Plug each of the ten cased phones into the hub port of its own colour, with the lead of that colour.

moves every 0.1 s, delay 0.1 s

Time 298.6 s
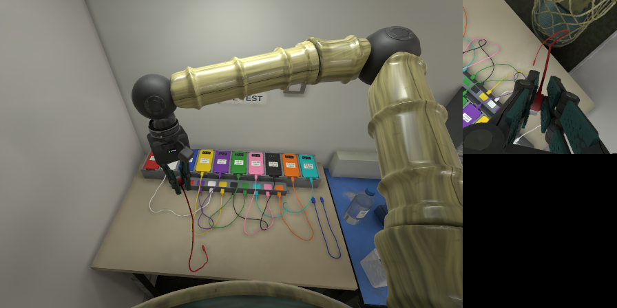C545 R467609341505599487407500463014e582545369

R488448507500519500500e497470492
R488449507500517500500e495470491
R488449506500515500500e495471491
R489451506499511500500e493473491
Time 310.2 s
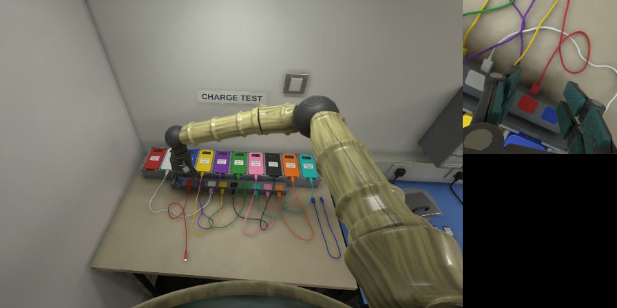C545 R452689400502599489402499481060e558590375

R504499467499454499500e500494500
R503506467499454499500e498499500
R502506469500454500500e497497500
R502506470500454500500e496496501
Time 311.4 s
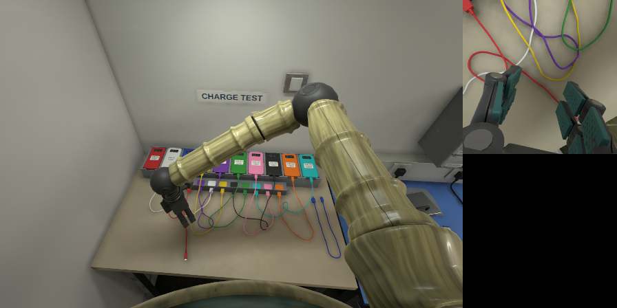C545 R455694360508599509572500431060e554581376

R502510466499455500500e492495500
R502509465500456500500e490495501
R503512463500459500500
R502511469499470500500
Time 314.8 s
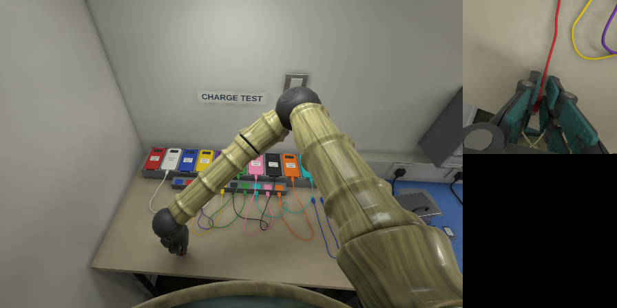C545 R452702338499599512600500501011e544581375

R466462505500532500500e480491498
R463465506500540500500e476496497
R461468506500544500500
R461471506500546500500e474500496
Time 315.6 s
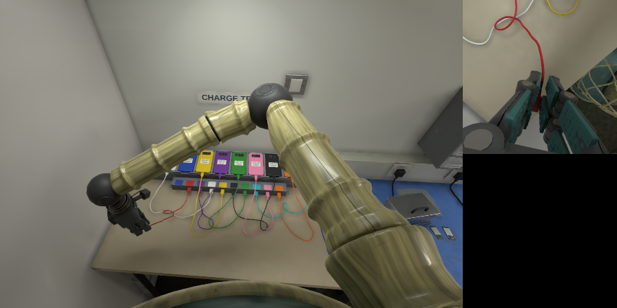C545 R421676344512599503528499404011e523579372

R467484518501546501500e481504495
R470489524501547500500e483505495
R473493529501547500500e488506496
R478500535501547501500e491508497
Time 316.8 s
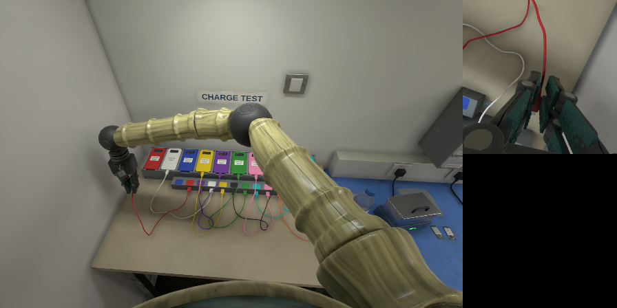C545 R402683393499599488400500505011e513593368

R502523547e483518491
R502524544e479520489
R502522540e478518487
R502520529
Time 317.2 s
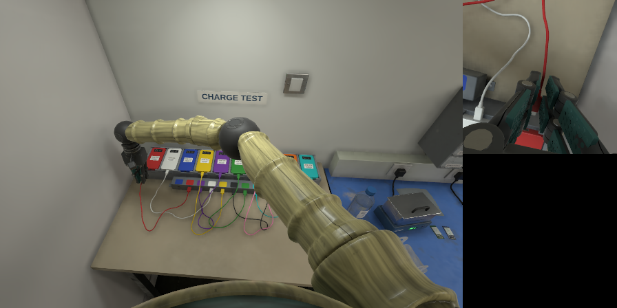C545 R403692410499599488400500509011e507600365

R501514520
R501508512
R500502507
R501500504
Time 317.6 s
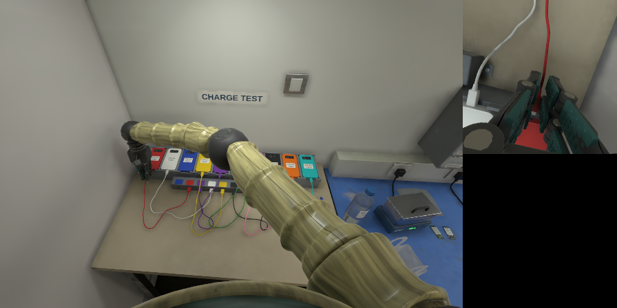C545 R404698418499599489400500509011e499605360

hold
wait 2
R500500500
R501501501
R501501502
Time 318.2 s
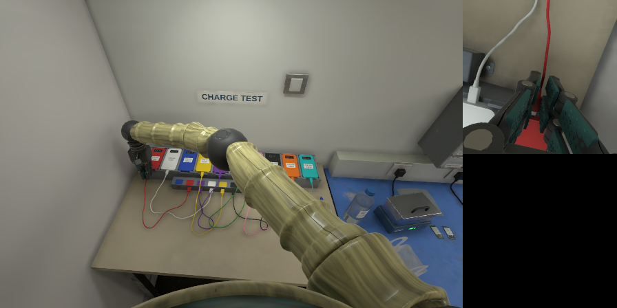C545 R404698419499599489400500508011e499605360

R500500503
R500500504
R500500504
R500500505
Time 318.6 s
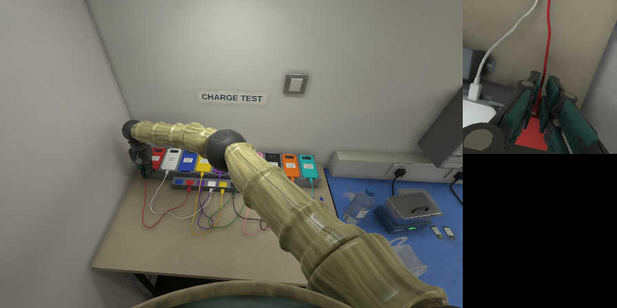C545 R404698421499599489400500508011e497606359

R501500505
hold
R500500502
hold
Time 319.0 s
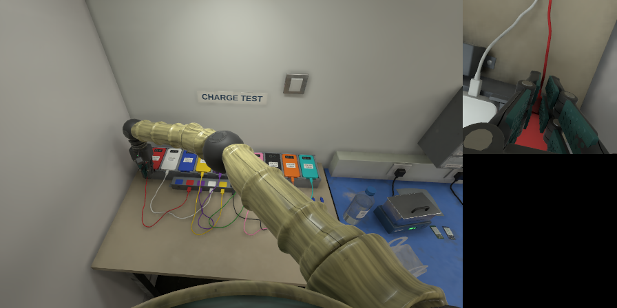C545 R404698422499599489400500508011e496606359

hold
R500500503
R500500504
R500500505
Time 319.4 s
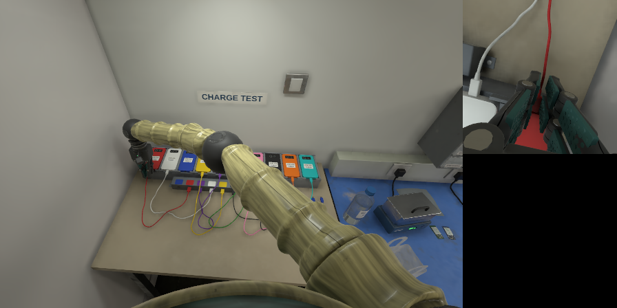C545 R404698422499599488400500508011e495606358

hold
R500500503
R500500501501500501515
R500500500
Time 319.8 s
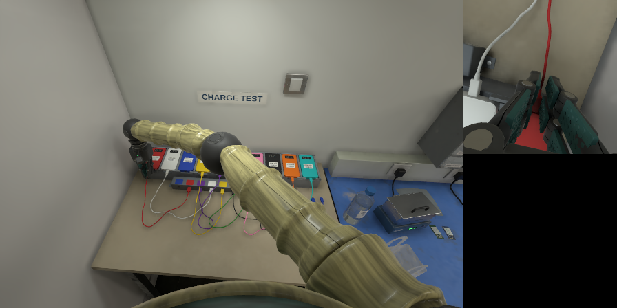C545 R404698422499599488400500508011e495606358

hold
hold
hold
hold
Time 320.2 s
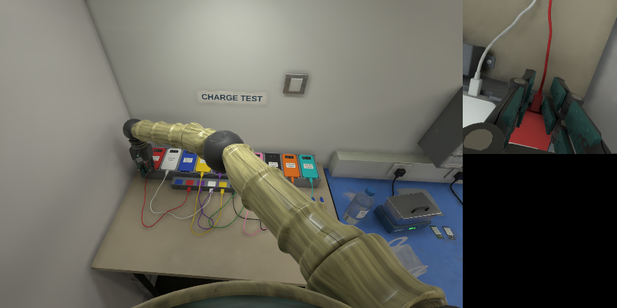C545 R404698422499599489400500509024e496606359

R500490500
R502480499500500500503
R513471499e528482518
R526471498e545480523
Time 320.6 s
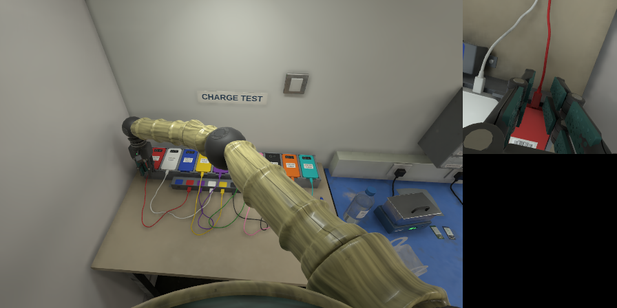C545 R405694422499599489400500509027e499603360

R542481498e557483525
R552493496e563488522
R555500496e563491517
R556500496e559492514
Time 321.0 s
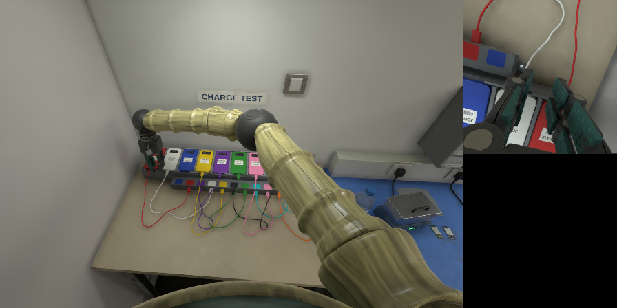C545 R420686420499599490400499509029e522595370

R556501495e557493510
R556500495e555494507
R556500495498500499500e553494503
R556501495e553495500
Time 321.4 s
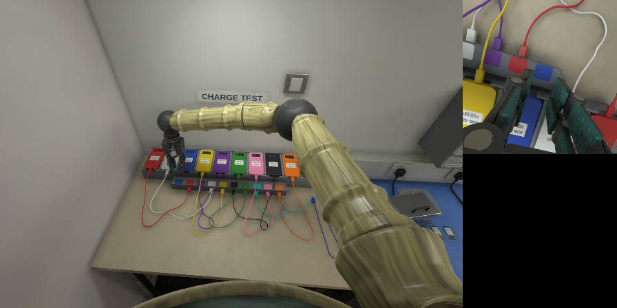C545 R447685418498599490400499509029e554591375

R556501496e553494498
R556501496e551495496
R556500496e552494493
R555500495e551494491
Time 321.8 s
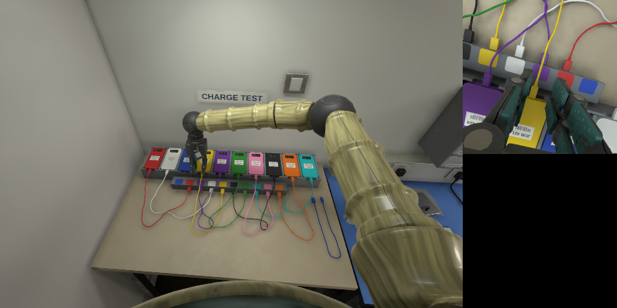C545 R471686416499599489400500508029e577588373

R555500495499500500500e548494490
R554500496e546496488
R553501496e545497486
R549503495e540498486
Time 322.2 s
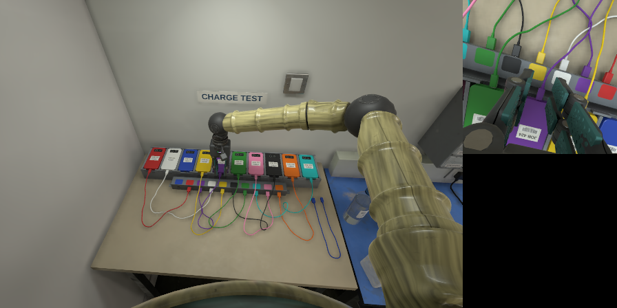C545 R492686414498599489400499508029e593586369

R534507496
R518510498
R507508500
R501503500
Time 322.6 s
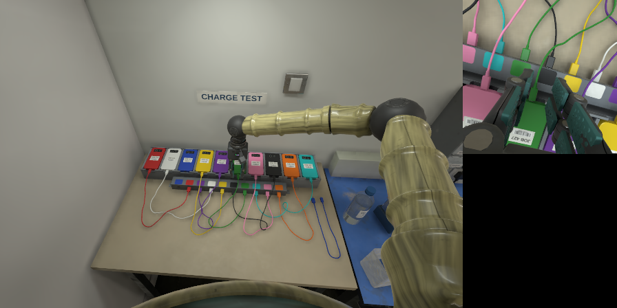C545 R508689413498599488400499508029e605586365

hold
hold
R499504500
R499510500
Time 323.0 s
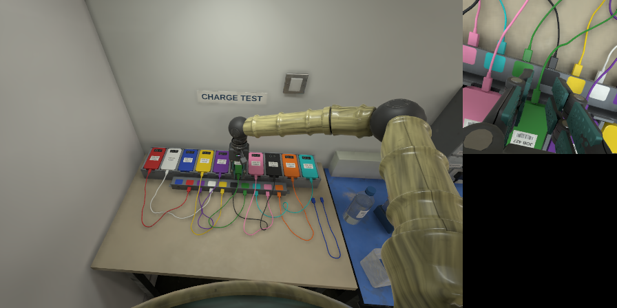C545 R509689413499599488400500508029e605586365

R499513500
R499512500e496509501
R499511500e498508500
R500511500e498507500
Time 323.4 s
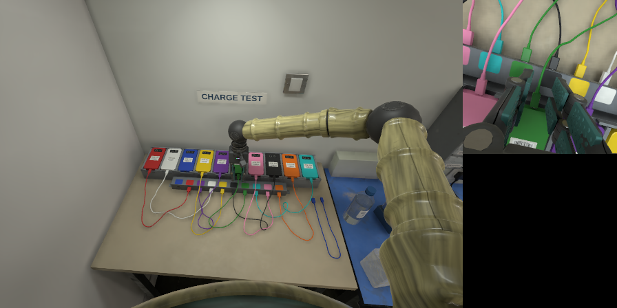C545 R508694413499599488400500508029e604589365

R500507500
hold
hold
R500499499500500500471
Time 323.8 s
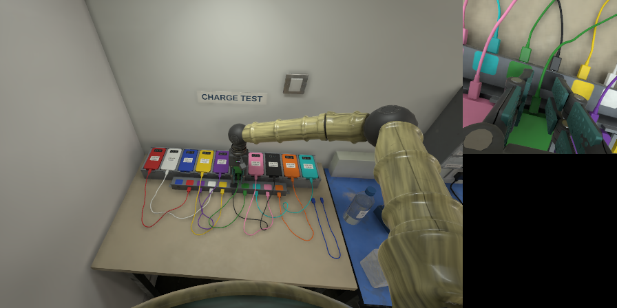C545 R508698413499599488400500508029e603591365

hold
hold
hold
R499499501
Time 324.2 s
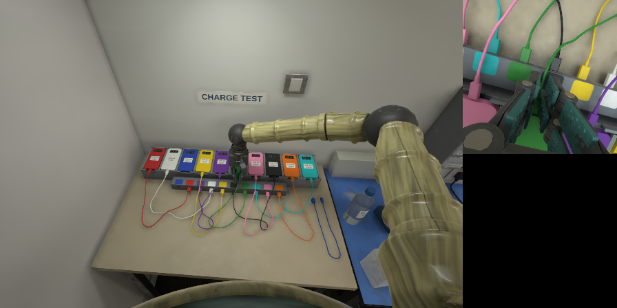C545 R508698413499599488400500508011e603591365

R500499503
R500499505
R500500506
R501500508
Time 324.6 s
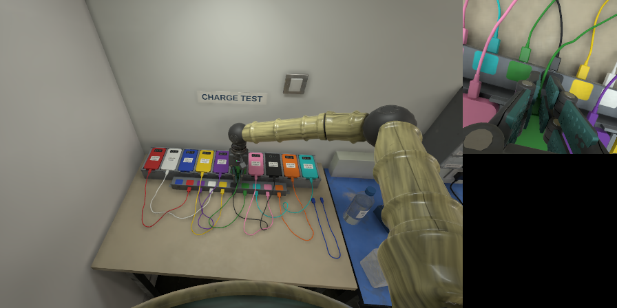C545 R508698414499599487400500508011e603591366

R501500508
hold
R501500505
R501500502502500500515
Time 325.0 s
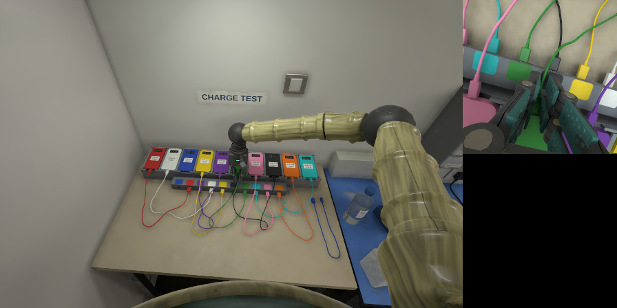C545 R508698414499599486400500508011e602591366

R501500501
hold
hold
hold
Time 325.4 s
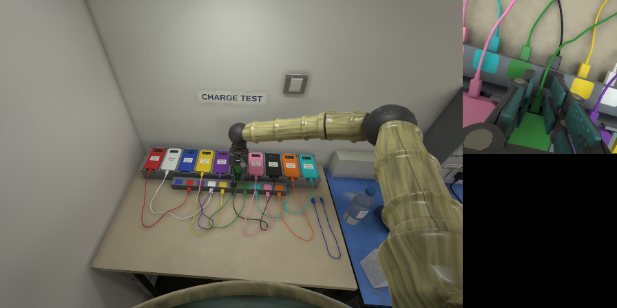C545 R508698414498599487400500508024e603591365

hold
R499491499
R501481499e505492499
R508470498e515486495
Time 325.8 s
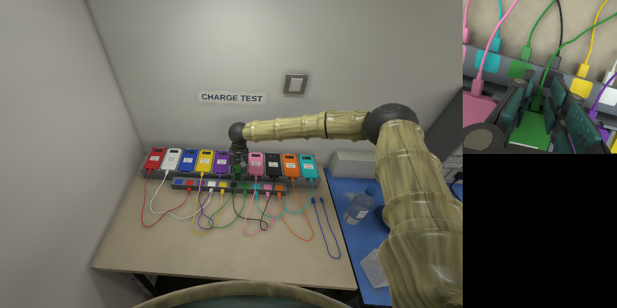C545 R509694413499599488400500508025e604589365

R518467495500500500516e523484491
R533476492e533487485
R545491489e538492481
R551499487e541496477
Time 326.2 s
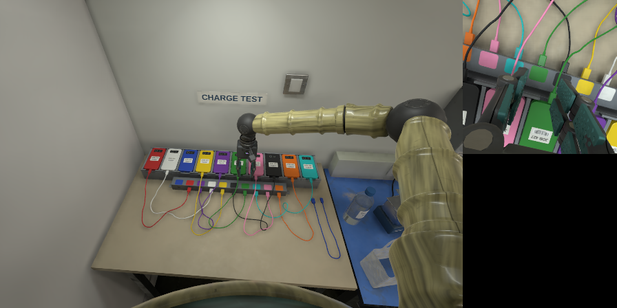C545 R522684410499599488400500508042e618583359

R550500488e539496476
R551500488e540496473
R551500487e538499472
R551499487e535497472
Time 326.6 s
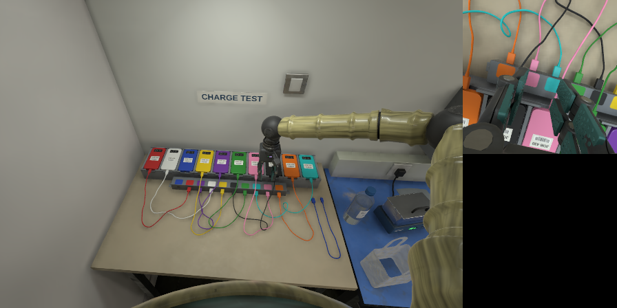C545 R545684405498599488400499508042e635582347

R550500487e533497471
R550500487e533498469
R550500488e532497468
R550500487e530499467
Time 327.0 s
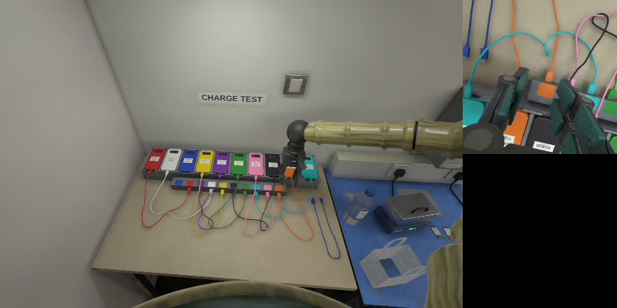C545 R564684400498599488400499508042e647580336

R550498488e528500466
R550499488
R550502486
R548505488
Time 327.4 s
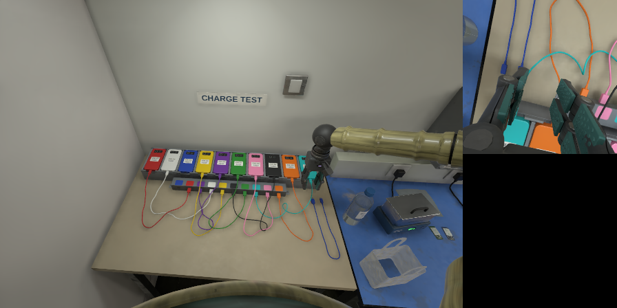C545 R586686394498599488400499508042e659581321

R545511489e517504473
R532525492e509507485
R518536496e499510501
R508533499e496508506
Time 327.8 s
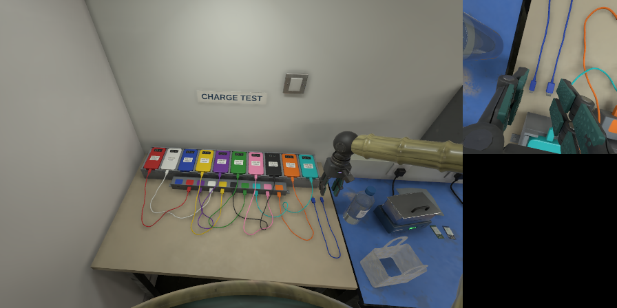C545 R603692391498599488400499508042e666581310

R502523499
R500510499
R499502499
hold
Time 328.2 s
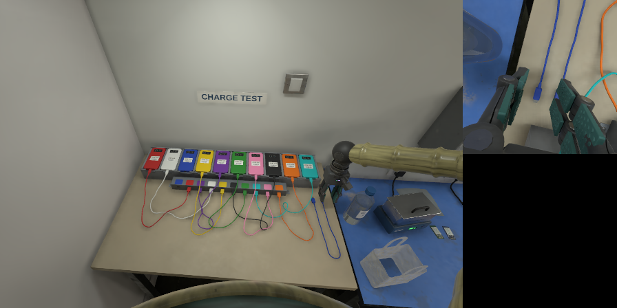C545 R605701390499599488400500508042e665584312

hold
hold
hold
hold
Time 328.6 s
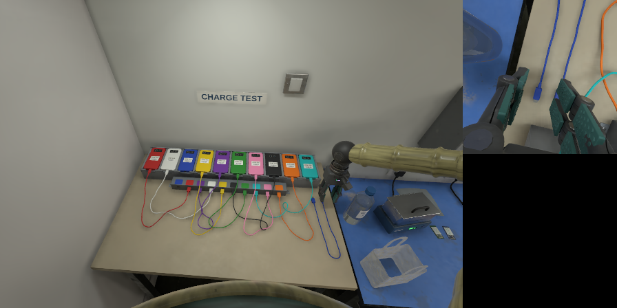C545 R605701390499599488400500508042e665584312

hold
R499499500
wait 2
R499506500500499500479
R498513501
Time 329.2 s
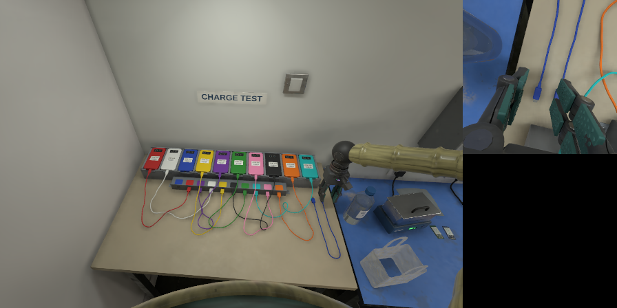C545 R604701390499599488400500508042e665584312

R498518502500498500500
R498519502500498500500
R498518501
R499515500
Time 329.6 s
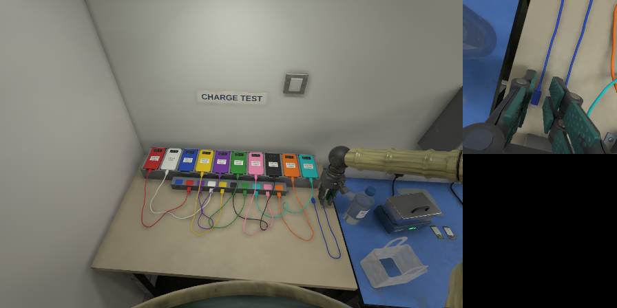C545 R604710391499599488400500506021e662586317

R500510499
R499506500
R499503500
hold
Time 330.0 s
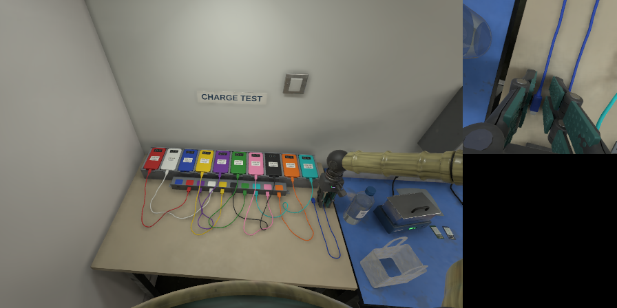C545 R604713391499599488400500506021e661587318

R500501499500500500479
hold
hold
R499501500
hold
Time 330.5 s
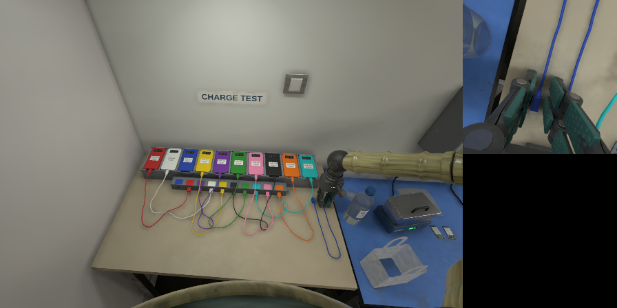C545 R604713391499599488400499506021e661587318

hold
hold
hold
hold
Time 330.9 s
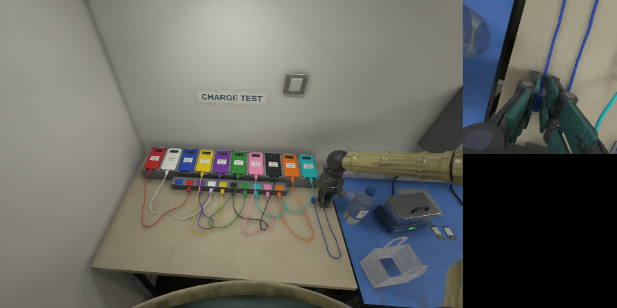C545 R604713391499599488400499506011e661587318

hold
R500491498
R500479497e507496490
R499464496e511492484
R499454494e512488482
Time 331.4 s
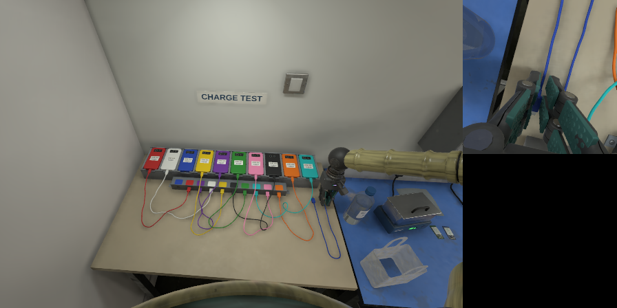C545 R604708390499599488400500506011e662586316

R498448493e513485480
R498447493e512487480
R498446494e511490480
R498445494e510490482
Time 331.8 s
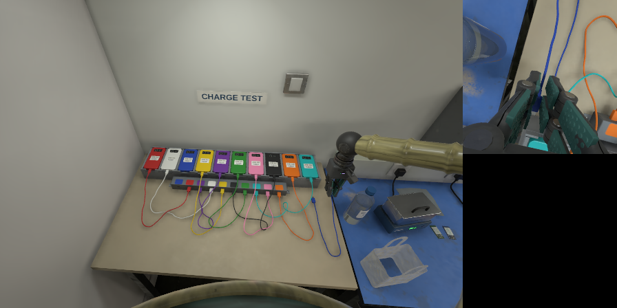C545 R603682387499599489400500506011e670579305

R498446493e508492483
R499445493
R498446493499501500500
R498446494
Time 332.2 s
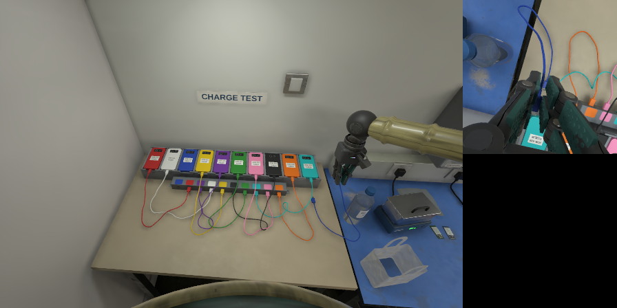C545 R603661385499599489400499506011e673577298

R498446494
R498445494
R498445494
R498445493
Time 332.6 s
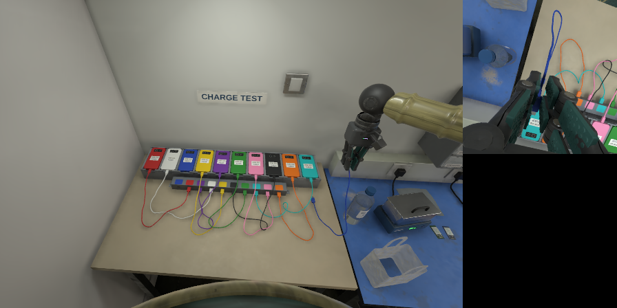C545 R603638382499599488400499506011e675574293

R498445493499501500500
R498445494
R498445494
R498445493
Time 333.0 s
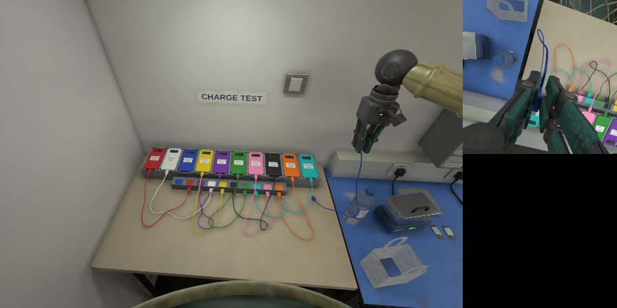C545 R602612379498599488400499507011e675570291

R498445493499501500500e497493506
R498445494e496491508
R498446494e496489508
R498448494499500499500e495489510
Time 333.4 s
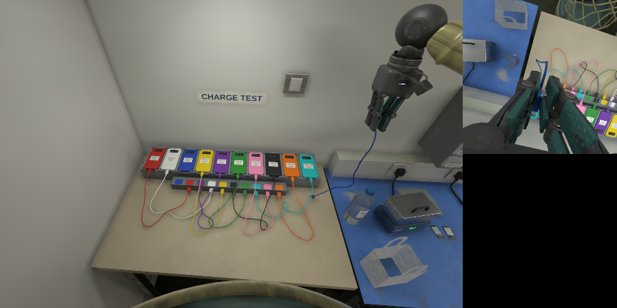C545 R602591376498599488400499508011e675567292

R498461495e495490509
R498475497e497491505
R498481498e498486501
R498482498e498483499
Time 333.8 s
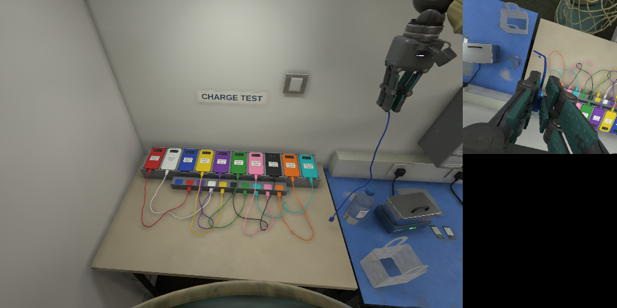C545 R602576374499599487400500508011e673563295

R498481497e498482498
R498481497500501500500e499483496
R495476496e497479498
R492472495e495475499
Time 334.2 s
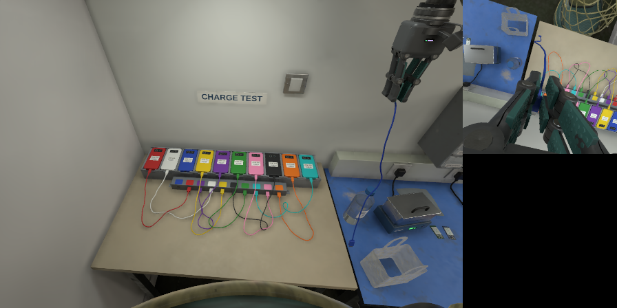C545 R601568373499599487400500509011e672555294

R490469495e494472499
R481467493e491470503
R470465491499501500500e488468507
R458472490e484468512
